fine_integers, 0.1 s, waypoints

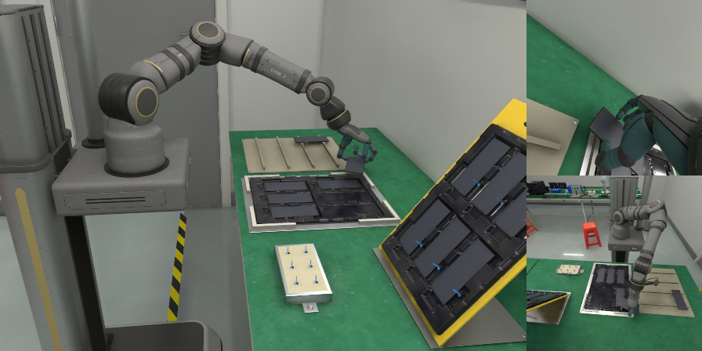R 617 67 38, -1 1 -100, 93 -37 -1, 26, tips 14 14 91, 14 67 92, 5 38 53. Base. Camera 242 -985 497, 11 90 -42, 99 -11 1
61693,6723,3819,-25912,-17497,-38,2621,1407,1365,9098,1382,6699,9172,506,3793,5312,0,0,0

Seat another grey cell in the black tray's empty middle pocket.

59863,-1652,3631,-30921,-5599,9,1152,1387,2263,8807,1509,5619,8843,505,3744,5382,32,-42,6
